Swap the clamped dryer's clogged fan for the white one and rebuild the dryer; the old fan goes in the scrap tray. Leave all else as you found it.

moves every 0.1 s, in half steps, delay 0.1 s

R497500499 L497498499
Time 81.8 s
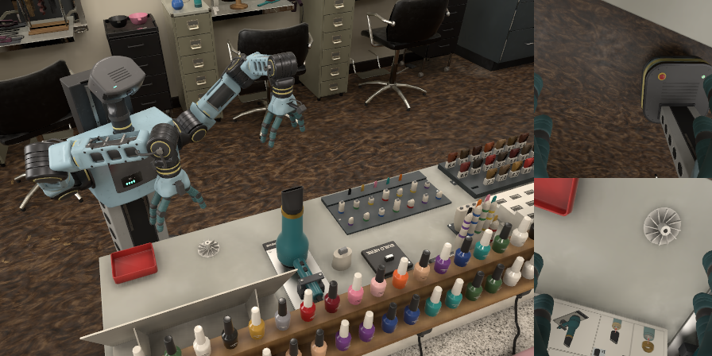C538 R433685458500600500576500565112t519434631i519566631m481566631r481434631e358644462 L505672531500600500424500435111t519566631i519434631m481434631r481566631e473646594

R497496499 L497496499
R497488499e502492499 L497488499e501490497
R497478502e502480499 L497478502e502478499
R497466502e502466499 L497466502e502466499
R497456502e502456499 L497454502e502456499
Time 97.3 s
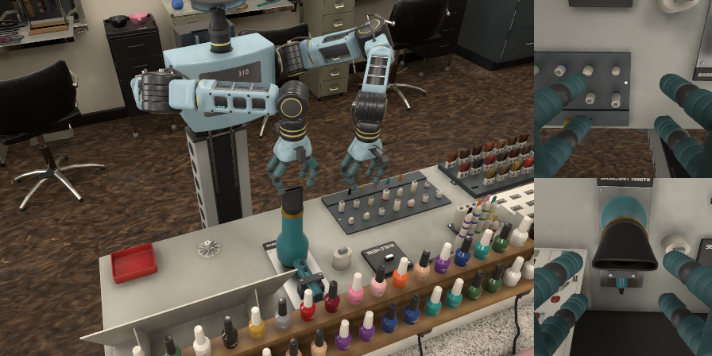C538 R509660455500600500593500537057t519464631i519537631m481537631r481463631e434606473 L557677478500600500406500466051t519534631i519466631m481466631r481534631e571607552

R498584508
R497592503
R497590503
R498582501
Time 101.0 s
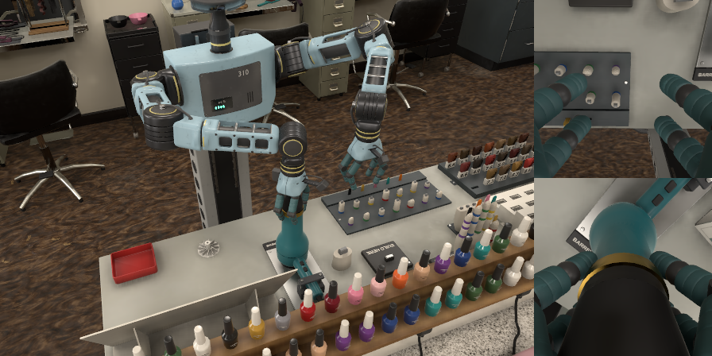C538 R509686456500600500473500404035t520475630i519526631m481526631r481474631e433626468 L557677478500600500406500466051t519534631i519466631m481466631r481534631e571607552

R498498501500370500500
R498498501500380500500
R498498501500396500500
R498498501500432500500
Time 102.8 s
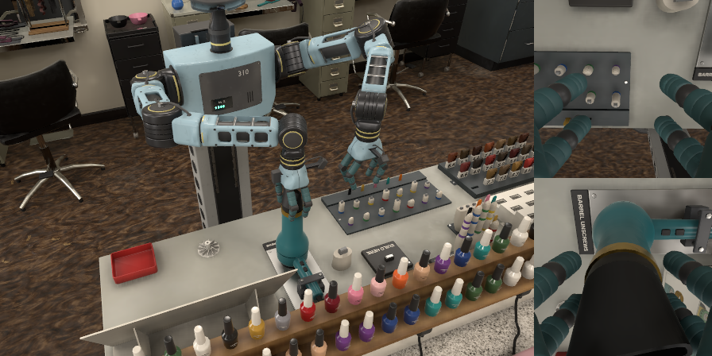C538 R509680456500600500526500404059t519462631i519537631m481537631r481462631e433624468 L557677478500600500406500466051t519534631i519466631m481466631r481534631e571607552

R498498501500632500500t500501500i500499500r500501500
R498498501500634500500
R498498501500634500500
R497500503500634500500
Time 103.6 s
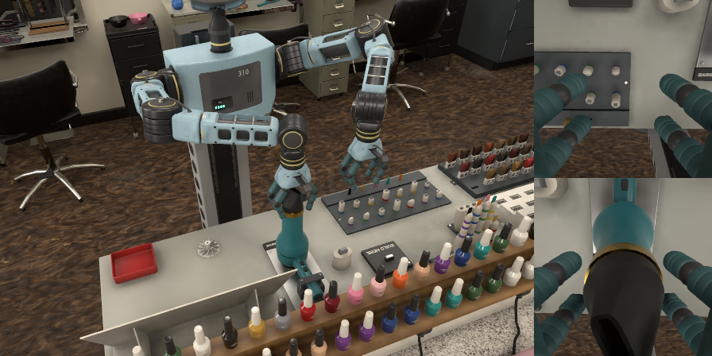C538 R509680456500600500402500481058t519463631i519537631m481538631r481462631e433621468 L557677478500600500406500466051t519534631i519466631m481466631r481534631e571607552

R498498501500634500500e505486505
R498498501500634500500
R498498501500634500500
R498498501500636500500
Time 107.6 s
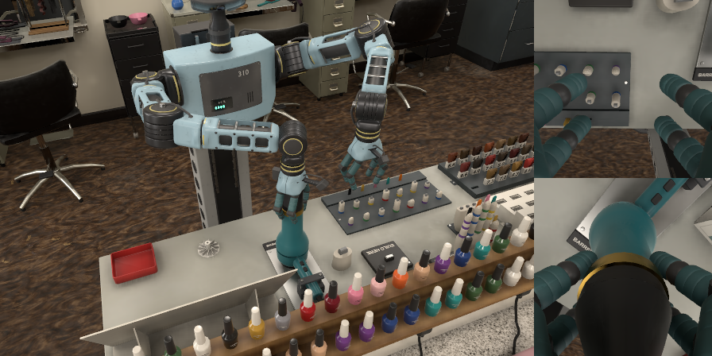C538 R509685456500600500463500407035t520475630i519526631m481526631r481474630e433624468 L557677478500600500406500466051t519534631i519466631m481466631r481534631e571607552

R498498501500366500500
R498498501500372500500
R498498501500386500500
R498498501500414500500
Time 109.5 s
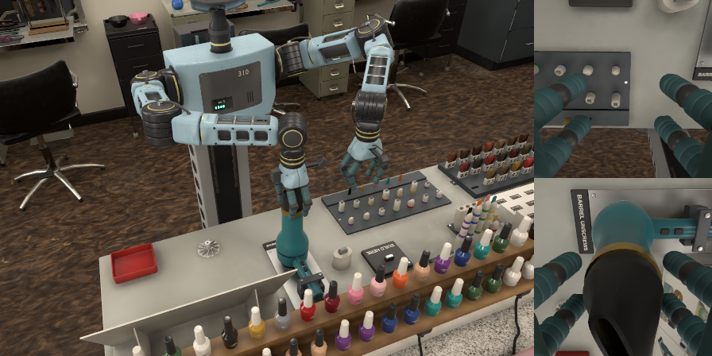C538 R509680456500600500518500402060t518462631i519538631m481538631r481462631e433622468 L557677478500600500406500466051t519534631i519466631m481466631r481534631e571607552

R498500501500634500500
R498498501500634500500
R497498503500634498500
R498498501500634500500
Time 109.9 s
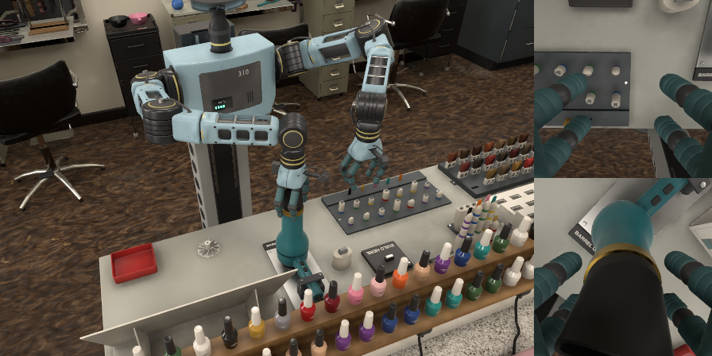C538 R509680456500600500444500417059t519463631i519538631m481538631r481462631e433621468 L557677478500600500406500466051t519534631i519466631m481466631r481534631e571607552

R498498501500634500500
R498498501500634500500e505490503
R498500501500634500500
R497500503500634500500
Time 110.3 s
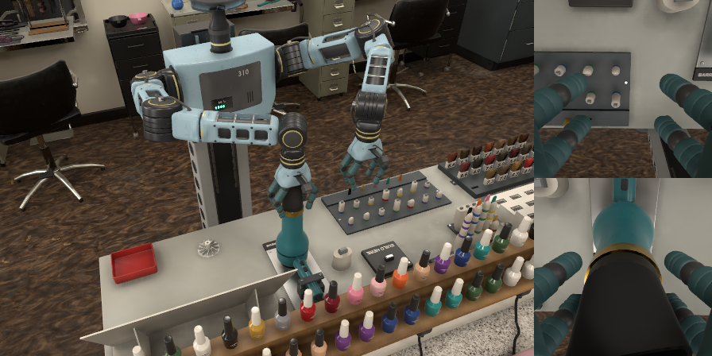C538 R509680456500600500402500481059t519463631i519538631m481538631r481462631e433620468 L557677478500600500406500466051t519534631i519466631m481466631r481534631e571607552

R498498501500632500500
R498498501500622500500
R498502501500606500500
R498518501500580500500
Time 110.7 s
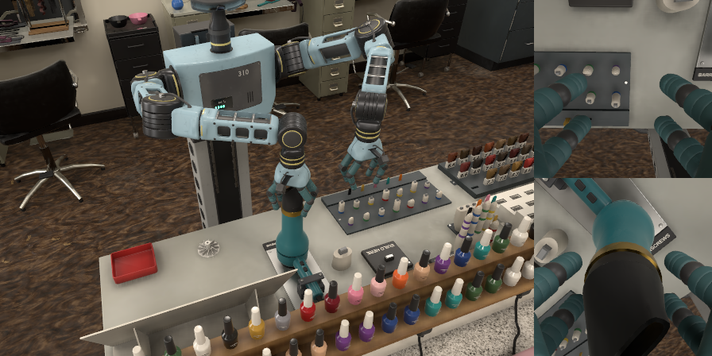C538 R509680456500600500411500546059t519463631i519538631m481538631r481462631e433619469 L557677478500600500406500466051t519534631i519466631m481466631r481534631e571607552

R498532501500556500500t500506500i500494500m500494500r500506500
R498532501500530500500t500512500i500488500m500488500r500512500
Rt500512500i500488500m500488500r500512500
Rt500511500i500488500m500488500r500512500
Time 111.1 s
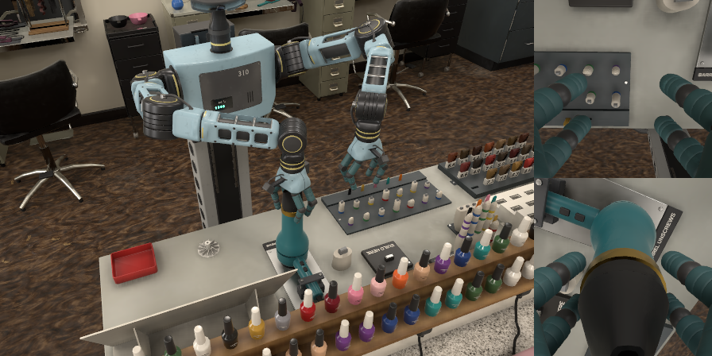C538 R509684456500600500435500576049t519468631i519533631m481533631r481466631e433620469 L557677478500600500406500466051t519534631i519466631m481466631r481534631e571607552

R498502501500498500500t500505499i500493499m500493499r500507499
R498502501500486500500t500517494i500475491m500475491r500524492
R498502501500466500500t500528488i500459480m500460480r500539481
R498500501500432500500t500530486i500456476m500456476r500543477e504502501
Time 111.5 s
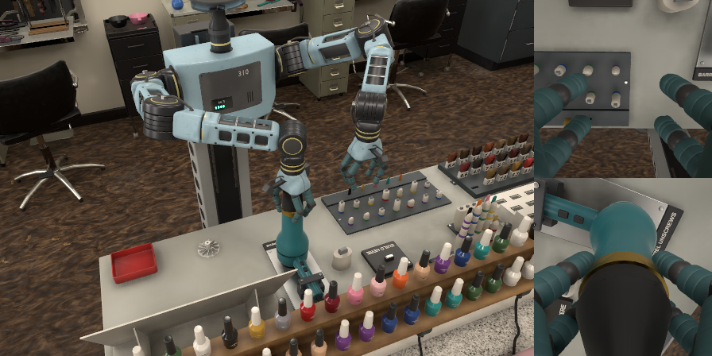C538 R509684456500600500435500576039t519473631i519528631m481527631r481473631e433620469 L557677478500600500406500466051t519534631i519466631m481466631r481534631e571607552

R496500501500402500500m500458477
R496498501500382500500t499526489i500460479m500461480r500538480
R496498501498374500500t499526489i500459479m500460479r500539480
R496498501499372498500t499528488i500457477m500458477r500541478
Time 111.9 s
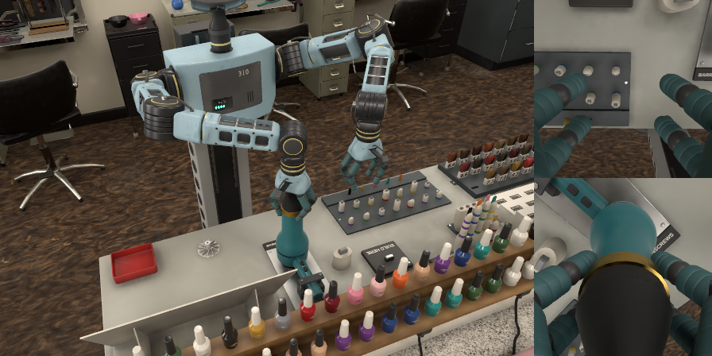C538 R509685456500600500407499537036t520475630i519527631m481526631r481474630e433621469 L557677478500600500406500466051t519534631i519466631m481466631r481534631e571607552

R496498501500370498500
R498498501500370498500
R498498501500370500500
R498498501498370500500
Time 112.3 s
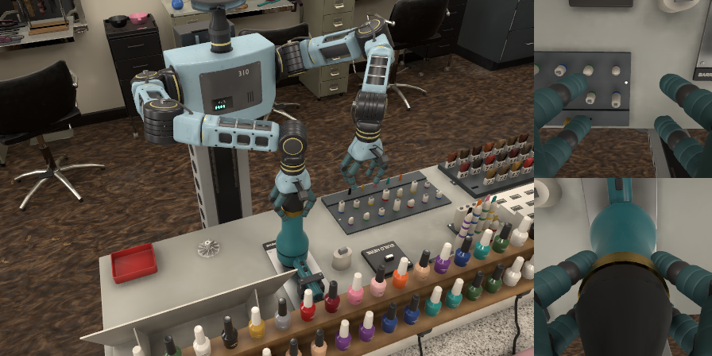C538 R509684456500600500407500464036t520475630i519527631m481526630r481475630e433622468 L557677478500600500406500466051t519534631i519466631m481466631r481534631e571607552

R498498501500370498500
R498498500500370498500
R498498500500370498500
R498498500500372500500
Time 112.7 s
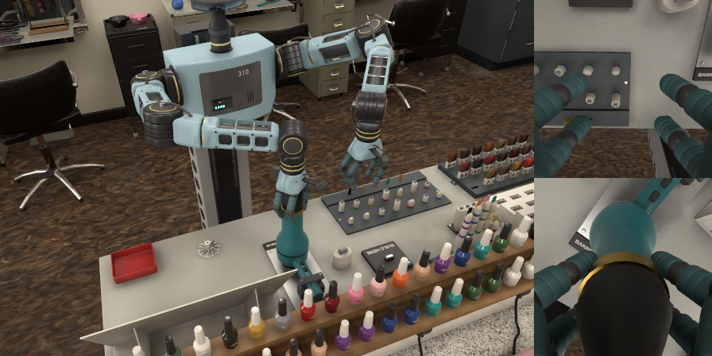C538 R508684456500600500457500410036t520475630i519527631m481526630r481474630e433624468 L557677478500600500406500466051t519534631i519466631m481466631r481534631e571607552

R498498500500374500500e502504500
R498498501500384500500
R498498501500400498500
R498494501500434500500
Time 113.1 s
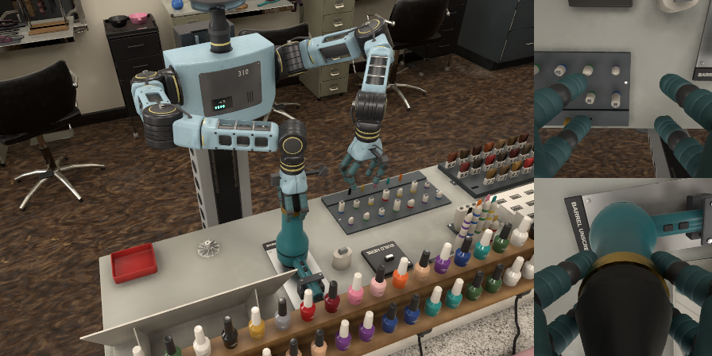C538 R508684456500600500529500404036t520475630i519527631m481526630r481474630e433625468 L557677478500600500406500466051t519534631i519466631m481466631r481534631e571607552

R498492501502466500500
R498490501
Rt498522492i501463483m501464484r501534484
Rt498519494i501468487m501469488r501529488
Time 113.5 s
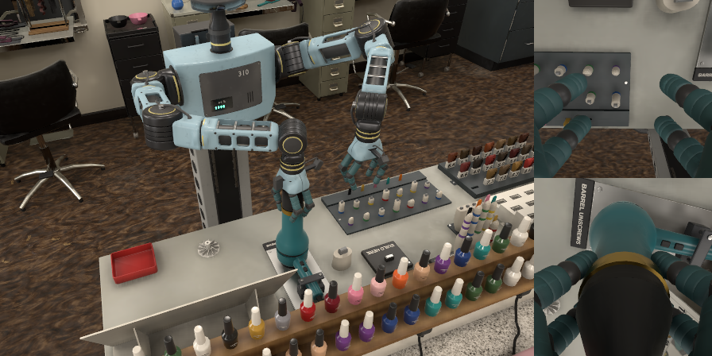C538 R508683456500600500555500417036t520475630i519527631m481526630r481475630e433625468 L557677478500600500406500466051t519534631i519466631m481466631r481534631e571607552

Ri501468487m501469488r501529488
Ri501468487m501469487r501529488
hold
R498490501500502500500i501468487m501469487r501529488
R498472501498508500500i501468487m501469487r501529488
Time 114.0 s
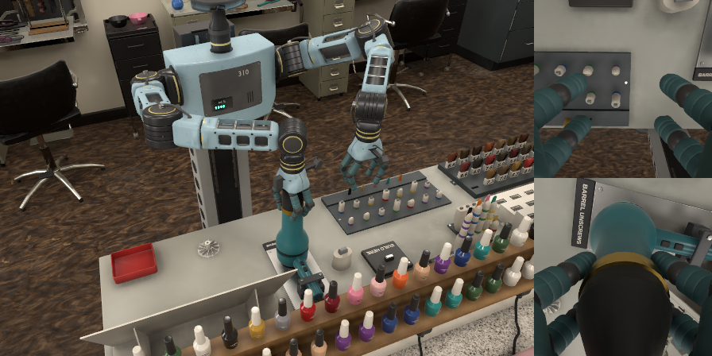C538 R508683456500600500555501416037t519474630i519527631m481527631r481474630e433625468 L557677478500600500406500466051t519534631i519466631m481466631r481534631e571607552

R498444501498516500500i501468487m501469487r501529488
R497414503500526500500i501468487m501469487r501529488
R497388503500534500500i501468487m501469487r501529488
R498372501500538500500t499521492i501466485m501467485r501532486
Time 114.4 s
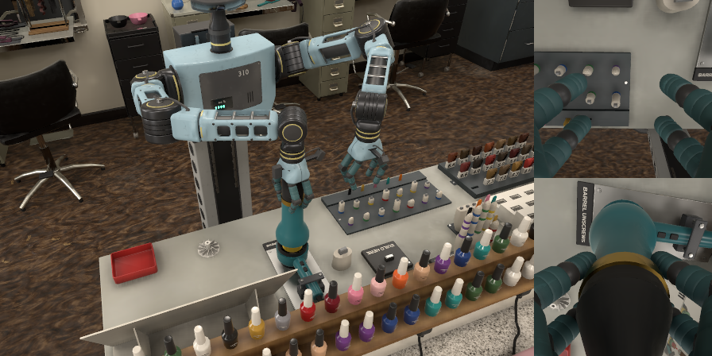C538 R509671456500600500544500410037t519474630i519527631m481527631r481474630e433619469 L557677478500600500406500466051t519534631i519466631m481466631r481534631e571607552

R496368501500540500500t499524491i501462482m501463482r501536483
R492372500500540500500t499527489i501458478m501459478r501539479
R480396497500540500500t499528488i501457476m501457476r501541477 L488498497
R465430491500536500500i501457476m501458477r501541478 L471500491
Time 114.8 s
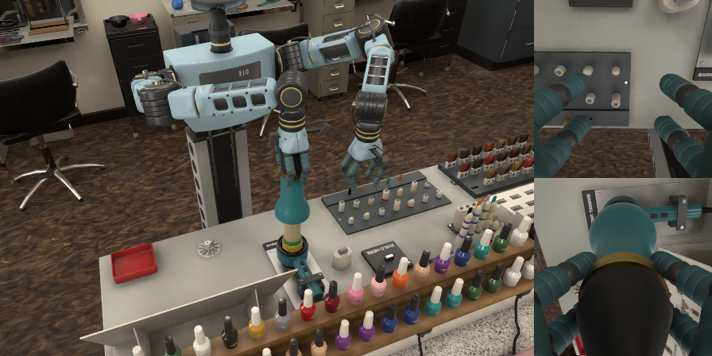C538 R508652456500600500525500403036t519474630i519527631m481526631r481475630e434612471 L557677478500600500406500466051t519534631i519466631m481466631r481534631e571607552

R443476482500536500500i501457476m501458477r501541478e451484490 L444504478e474492465
R417518471500536500500 L414506464
R396546464500536500500i501457476m501458476r501541477 L390508454
R384562461500536500500i501457476m501458476r501541477 L373508448
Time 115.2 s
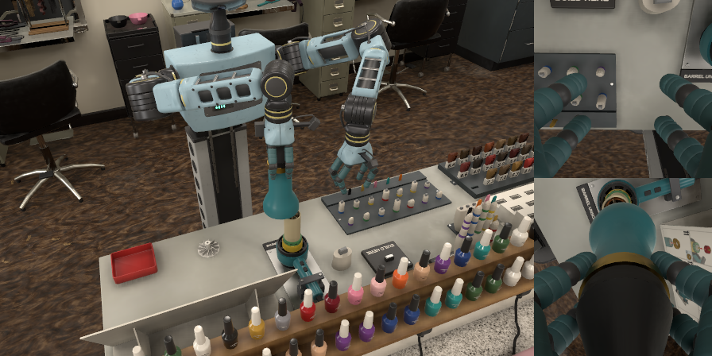C538 R499648452500600500503500400036t519475630i519527631m481526631r481475630e427608470 L548678474500600500406500466051t519534631i519466631m481466631r481534631e568606547

R384566463500536500500i501457476m501458476r501541477 L367510446
R384568463502536500500i501457477m501458477r501541478 L365510446
R385566463502536500500i501457477m501458477r501541478 L372512450e416514425
R385566463501538502500i501457477m501458477r501541478 L382510454e416516434
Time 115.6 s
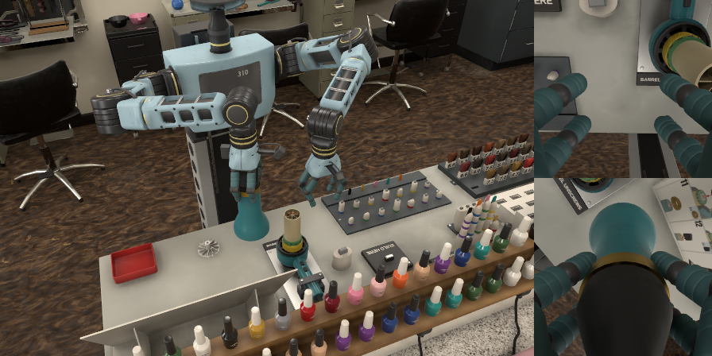C538 R479660445501600500482500402036t519475630i519527631m481526631r481475630e408613466 L526680464500600501406501466051t519534631i519466631m481466631r481534631e557607534

R385566463500538502500i501457477m501458477r501541478 L402508461e425516446
R387566464500538502500i501457476m501458476r501541477 L427506471
R387566464500536500500i501457476m501458477r501541478 L455502483
R389566464500536500500i501457476m501458477r501541478 L479500493
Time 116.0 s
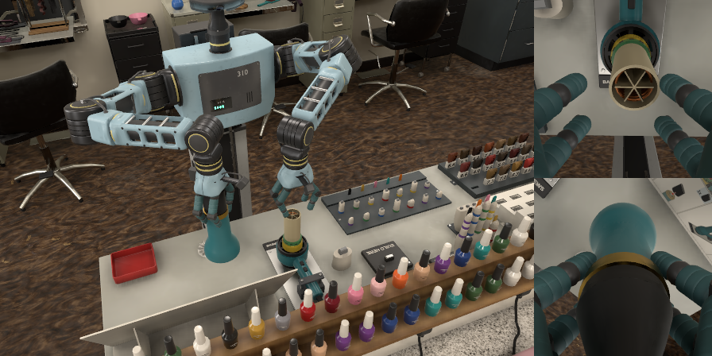C538 R460671438500600500461500408036t519475630i519527631m481526631r481475630e390619467 L510681457500600501406501466051t519534631i519466631m481466631r481534631e544609525

R389566464500536502500i501457476m501458477r501541478e427528527
R389566464500536502500i501457476m501458477r501541478e433522531
R393570465500536502500i501457476m501458477r501541478e441528529
R403576468500538500500i501457476m501458477r501541478e452530525
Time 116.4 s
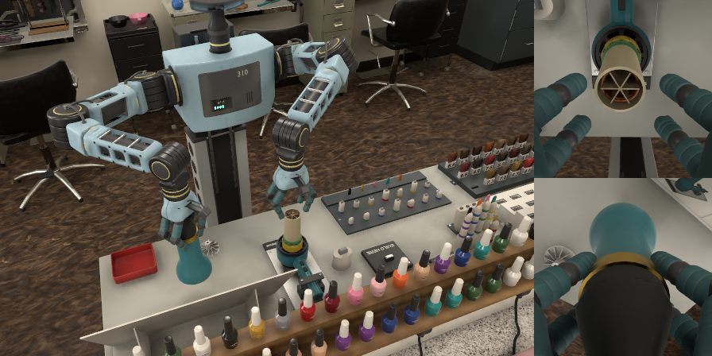C538 R438685431500600500440500420036t519475630i519527631m481526631r481475630e374626473 L508681456500600500406500466051t519534631i519466631m481466631r481534631e542610523

R421580476500536500500i501457476m501458477r501541478e469528517
R450578485500532502500i501457476m501458477r501541478
R475564494500524502500i501457476m501458477r501541478
R490548500i501457476m501458477r501541478
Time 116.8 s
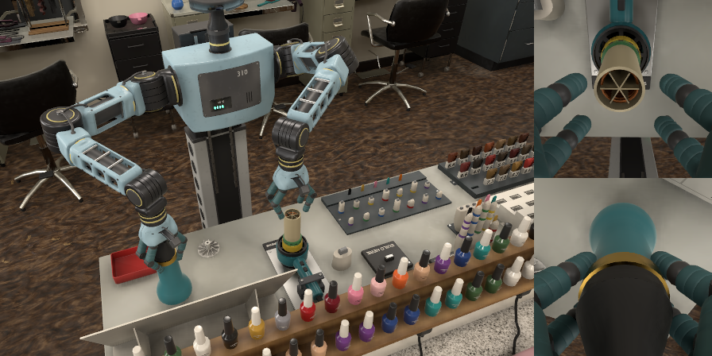C538 R428697427500600501427501432036t519475630i519527631m481526631r481475630e370629475 L508682456500600500406500466051t519534631i519466631m481466631r481534631e542610523

R498530501i501457476m501458477r501541478
R499514504498502500500i501457476m501458477r501541478
Ri501457476m501458477r501541478
Ri501457477m501458477r501541478
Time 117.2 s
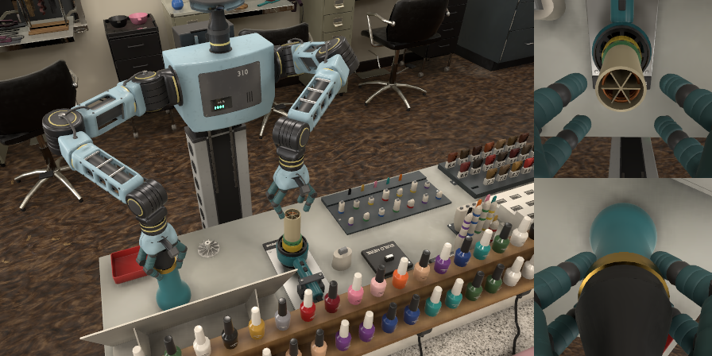C538 R427702427500600500424500435036t519474630i519527630m481526631r481475630e370631475 L508681457500600500406500466051t519534631i519466631m481466631r481534631e542610523

Rt499528489i501457477m501458477r501541478 L500500502
Ri501457476m501458477r501541478
Ri501457476m501458477r501541478
Ri501457476m501458477r501541478
Ri501457476m501458477r501541478
Ri501457476m501458477r501541478 L503500503
Ri501457476m501458477r502541478
Ri501457476m502458477r502541478
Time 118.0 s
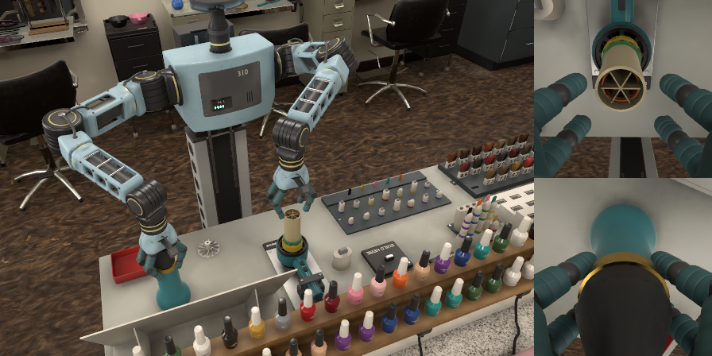C538 R427702427500600500424500435036t519474630i519527630m481526630r481475630e370631475 L508682456500600500406500466051t519534631i519466631m481466631r481534631e542610523

Ri502457476m502458477r502541478
Ri502457476m502458477r502541478
Ri502457476m502458477r502541478
Rt499525490i502460479m502461479r502538480 L500502502
R501498502t499521493i502466484m502466485r502532485 L502516500
R501496502t499514496i501475491m501476491r501523492 L502536500
Rt500505499i501491498m501491498r501508498 L502562500
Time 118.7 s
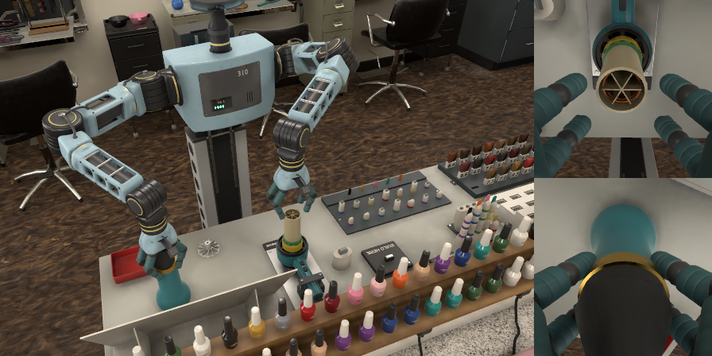C538 R427702427500600500424500435036t519474630i519527630m481526630r481474630e370631475 L508682456500600500406500466051t519534631i519466631m481466631r481534631e542610523

R501494502t500499500i500501500m500501500r500499500 L501578502
Rt500498500i500503500m500503500r500498500 L501576502
Rt500496500i500505500m500505500r500496500 L501560502t500494500i500506500m500506500r500494500
Rt500491500i500509500m500509500r500490500 L501536504t500488500i500512500m500512500r500488500
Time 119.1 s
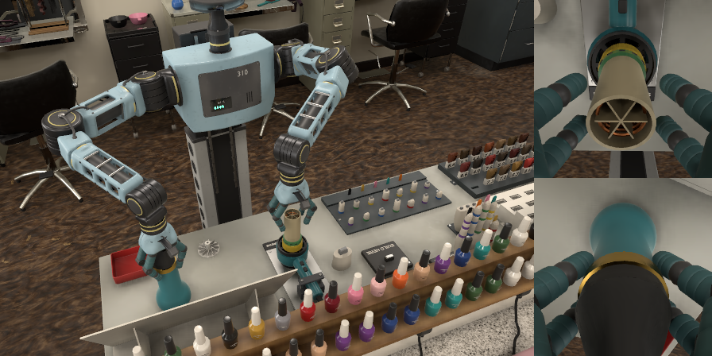C538 R427701427500600500424500435042t519471630i519530631m481529631r481471631e369631475 L508695456500600501406500466051t519534631i519466631m481466631r481534631e542617521

R501494502t499490500i500509500m500509500r500489500 Lt500488500i500512500m500512500r500488500
R501482502t499494500i500505500m500506500r500493500 L501506504t500488500i500512500m500512500r500488500
R501462502m500502500r500498500 Lt500498500i500502500m500502500r500498500
R499432504 Lt500495498i500507498m500507498r500493498
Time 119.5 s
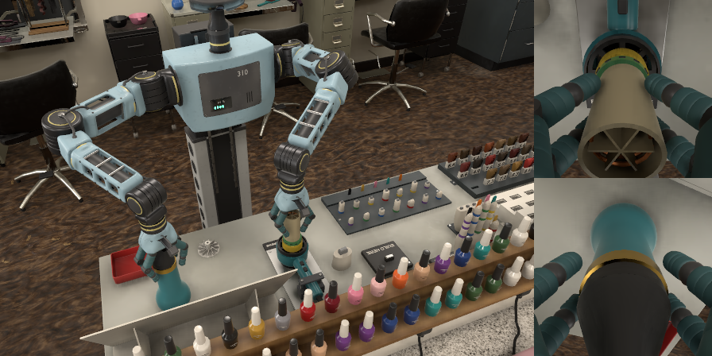C538 R428701427500600500424500435059t518462630i519537631m481537631r481463631e369631475 L508699456500600500406500466029t519522631i519477631m481477631r481523631e542618521

R501408504 L501496502t500492496i500514495m500513495r500487495
R503388503 L501482502t500488496i500518494m500518494r500483494
R509382504t500501500i500499500m500499500r500501500 L501460502i500518494m500517494
R530398514502504500500t500505500i500493500m500493500r500507500 L501426502i500517494
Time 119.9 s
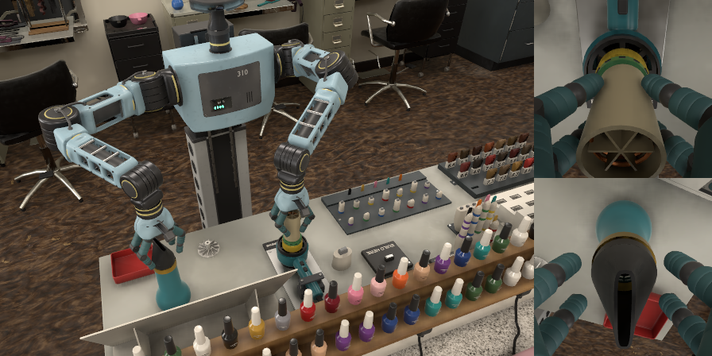C538 R428685427501600500424500435059t518462630i519537631m481537631r481463631e368627476 L508698456500600500406500466025t519520630i519479631m481479630r481520630e542617521

R556426524502508500500t500501500i500499500m500499500r500501500e536468480 L500398502
R586462534502510500500t500506500i500491499m500491499r500509499 L499380504
R607490541500514502500t500500501i500501500m500501500r500499500 L500378506i500518494m500517494r500483494e492446516
R621508545500514500500 L505396514
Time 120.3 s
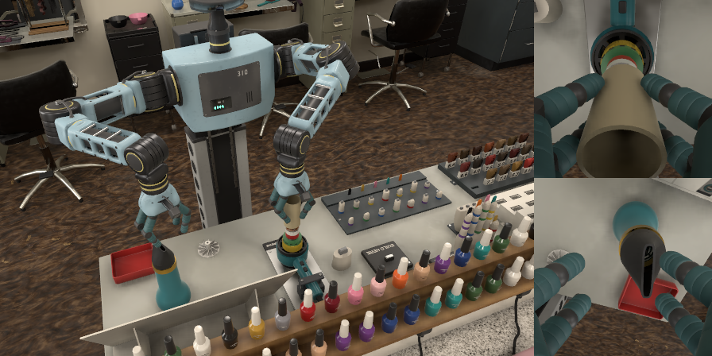C538 R435673430500600500422501438052t518465630i519534631m481534631r481466631e373623474 L508684456500600500406500466025t519520630i519479631m481479630r481520630e542611523

R624516547500516500500 L509422523
R626518548500516498500 L515470541
R626518550500516500500 L522514559
R626516548499516498500e599494475 L531556576
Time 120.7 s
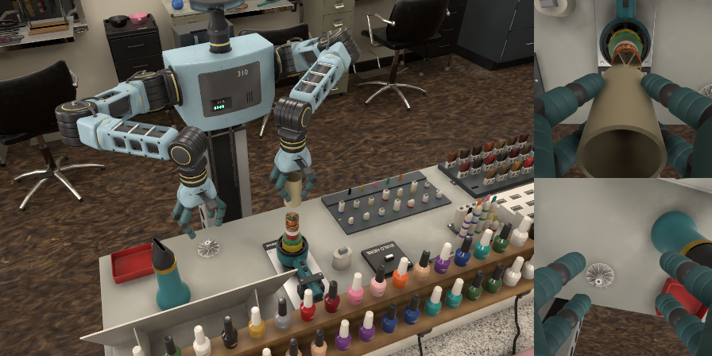C538 R455675437499600500416500445053t518465631i519534631m481534631r481466631e386621468 L509669459500600500406500466025t519520630i519479631m481479630r481520630e544604527

R626516548499516498500e606492481 L534580587
R626516548499516498500 L535592593
R624516547500516498500 L535596597
R624518547500516498500 L535598597
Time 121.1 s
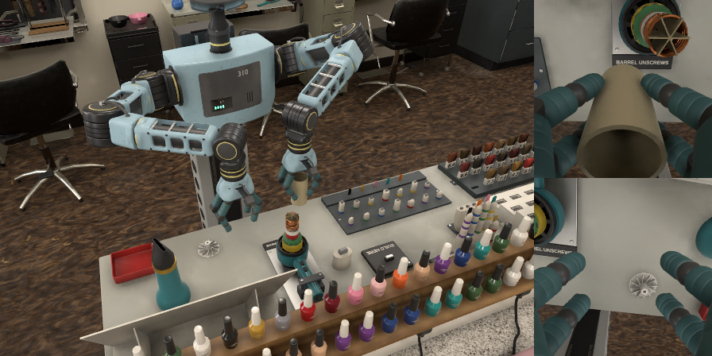C538 R479679445499600500411500454053t518465631i519535631m481535631r481465631e408620464 L515683474500600500406500466025t519520630i519479631m481479630r481520630e557604536

R622518547500516498500 L535598597e547516536
R613516545499514498500 L534598597e549530535
R598512539499512498500 L534598595e557556537
R573510529499508498500 L530600588e563586538
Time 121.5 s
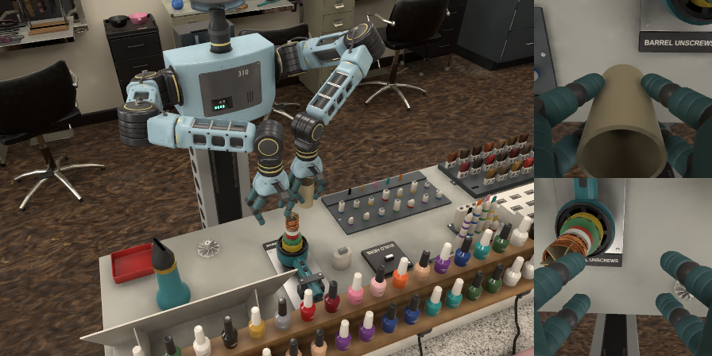C538 R500682453499600501407500462053t518465631i519535631m481535631r481465631e426621466 L522700490500600500406500466025t519520630i519479631m481479630r481520630e566609542

R551506519499506498500 L527602575e557594537
R528504511 L518594554e539592524
L508582533e520574509
L502562515
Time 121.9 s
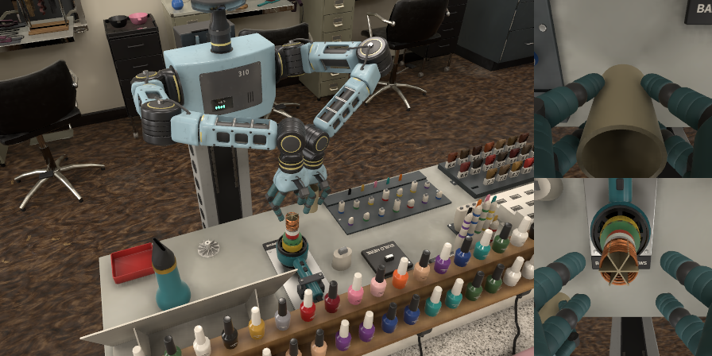C538 R509683456500600500406500466053t518465631i519535631m481535631r481465631e433622468 L526717502500600500406500466025t519520630i519479631m481479630r481520630e574624547

R496498501500500500500 L499544506
L498524501
R498498501 L498510501
hold
